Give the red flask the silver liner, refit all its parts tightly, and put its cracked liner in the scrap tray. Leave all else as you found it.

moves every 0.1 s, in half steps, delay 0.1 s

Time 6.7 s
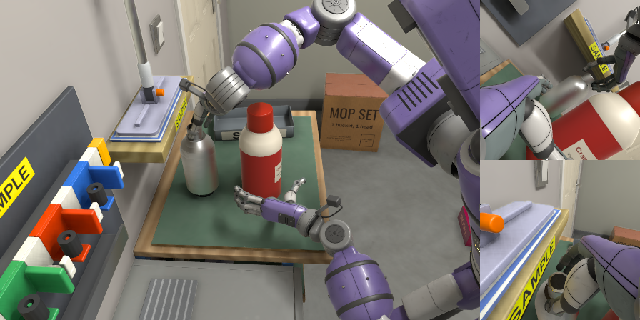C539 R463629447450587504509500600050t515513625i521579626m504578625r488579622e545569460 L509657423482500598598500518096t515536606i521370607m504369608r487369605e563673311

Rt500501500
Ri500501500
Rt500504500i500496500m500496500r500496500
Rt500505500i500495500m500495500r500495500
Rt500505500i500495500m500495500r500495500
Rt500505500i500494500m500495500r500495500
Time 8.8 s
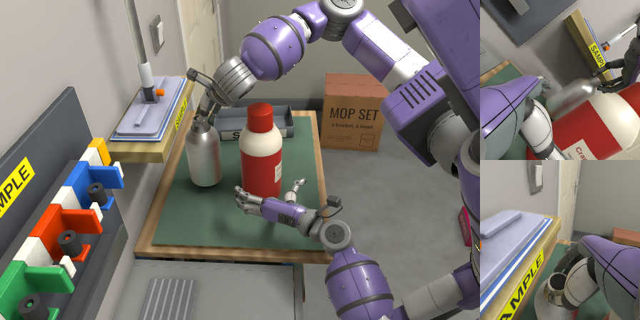C539 R468625452450587504509500600030t515524624i522569626m504570625r488563622e549568464 L509657423482500598598500518096t515536606i521370607m504369608r487369605e563672311

R535500566
R535500566e549528548
R533500566e550532545
R533500568e552536543
R535500566e551538539
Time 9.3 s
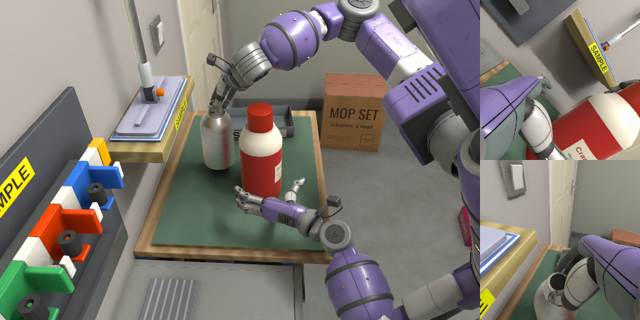C539 R476625470450587504509501600030t515524624i522569626m504570625r488563622e563574476 L509657423483500598598500517096t515536606i521370607m504369608r487369605e563672311

R534498564e548542535
R528500555e540542529
R520500538t506540483m500485495
hold
R503498503
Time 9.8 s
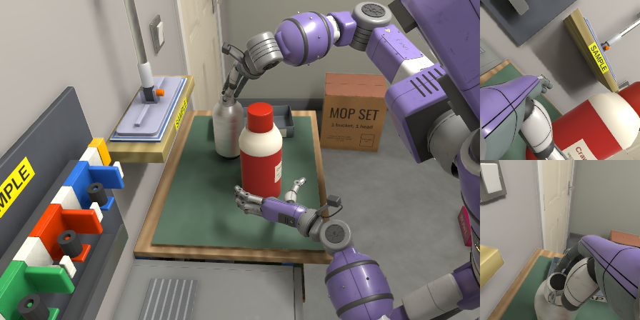C539 R483626484450587504509501600030t515524624i522569625m504570625r488563622e574585485 L509657423482500598598500518096t515536606i521370607m504369608r487369605e563672311

hold
hold
hold
R498504500500500498500
R496510501
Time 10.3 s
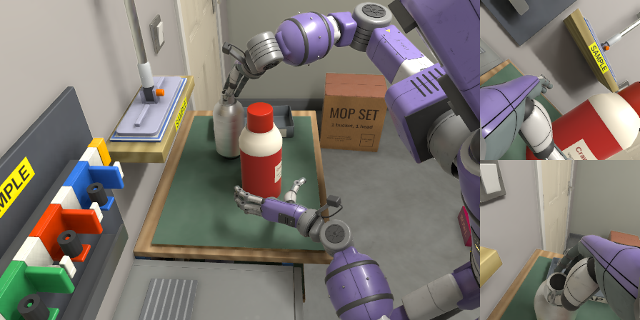C539 R483626484450587504509500600030t516524624i522569625m503570625r488563622e575585485 L509657423482500598598500518096t515536606i521370607m504369608r487369605e563673311

R496514501501500498500
R496514501501500498500
R496508499500500498500
hold
hold
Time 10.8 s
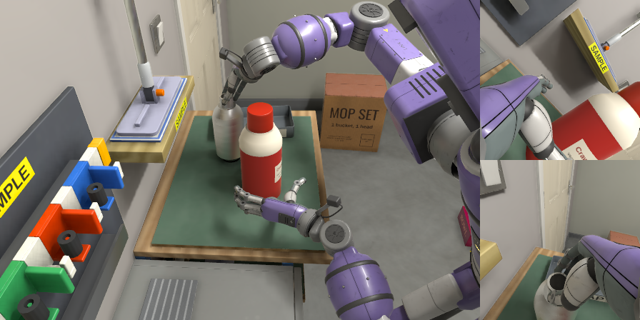C539 R482629484452588504509500600030t516524624i522569625m503570625r488563622e573584485 L509657423482500598598500518096t515536606i521370607m504369608r487369605e563673311

hold
Rt502522494i498486497m501493498
R500500500t499500500i500499500m500499500
Rt500499500i500501500m500501500r500501500
Rt500499500i501501500m500501500r500502500
Rt500499500i500502500m500502500r500503500
Rt500498500i500502500m500503500r500504500
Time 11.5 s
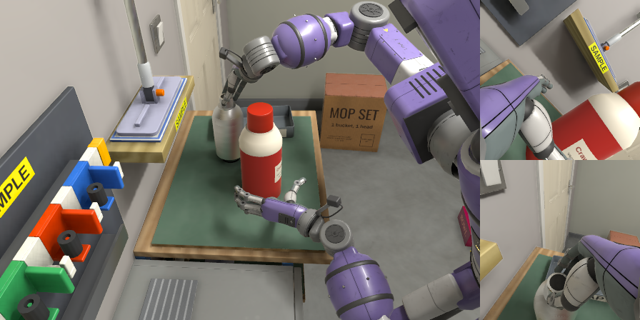C539 R482629484452588504509500600035t516521625i522571626m504572626r488564622e573584484 L509657423482500598598500518096t515536606i521370607m504369608r487369605e563673311

Rt500492499i500508499m500509499r500511500
Rt500489499i499512499m500513499r500512500
Rt500486500i499515500m500515500r500517500
Rt500485500i499516500m500516500r500517500
Rt500484500i500516500m500516500r500519500
